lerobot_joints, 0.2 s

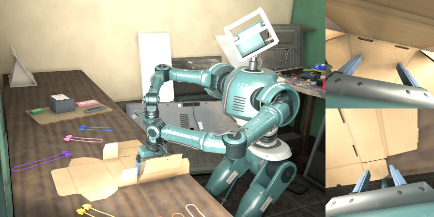R joints 91 48 -103 108 89 -74 59, 432 -182 831, 0 8 -100, 2 -100 -8, 55. L joints 72 22 -77 75 -98 81 -40, 535 60 817, 0 -24 -97, 100 0 0, 100. Torso joints 324. Base. Camera 1025 1261 1516, -39 -87 -31, -92 40 3
{"right_j1.pos": 91.4, "right_j2.pos": 47.6, "right_j3.pos": -103.3, "right_j4.pos": 108.2, "right_j5.pos": 89.4, "right_j6.pos": -74.1, "right_j7.pos": 59.1, "right_grip.pos": 50, "left_j1.pos": 72.4, "left_j2.pos": 22.4, "left_j3.pos": -77.0, "left_j4.pos": 74.9, "left_j5.pos": -98.2, "left_j6.pos": 80.9, "left_j7.pos": -39.9, "left_grip.pos": 91, "t1.pos": 323.9, "forward.pos": 0.0, "left.pos": 0.0, "turn_left.pos": 0.0}

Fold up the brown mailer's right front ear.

{"right_j1.pos": 89.4, "right_j2.pos": 47.4, "right_j3.pos": -104.3, "right_j4.pos": 108.0, "right_j5.pos": 87.4, "right_j6.pos": -72.9, "right_j7.pos": 59.3, "right_grip.pos": 50, "left_j1.pos": 70.9, "left_j2.pos": 21.9, "left_j3.pos": -77.9, "left_j4.pos": 73.7, "left_j5.pos": -99.4, "left_j6.pos": 78.9, "left_j7.pos": -40.9, "left_grip.pos": 90, "t1.pos": 322.8, "forward.pos": 0.0, "left.pos": 0.0, "turn_left.pos": 0.0}
